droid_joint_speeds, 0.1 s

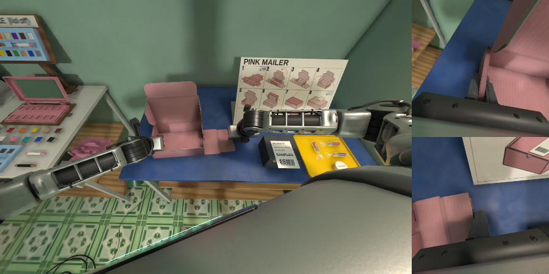R joints 40 60 -75 114 34 -68 77, 402 -275 797, 36 -9 -93, -24 -97 0, 0. L joints 53 33 -92 99 11 -57 77, 502 76 810, 68 -16 -72, -24 -97 0, 10. Torso joints 450. Base. Head -19 55. Camera 106 -24 1313, 54 -19 -82, -33 -95 0

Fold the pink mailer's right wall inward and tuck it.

[0.02, -0.09, 0.00, -0.04, 0.00, -0.05, 0.00, 1.00, 0.00, 0.00, 0.00, -0.01, 0.01, 0.00, 0.00, 0.93, 0.000, 0.000, 0.000, 0.00, 0.00, 0.00]
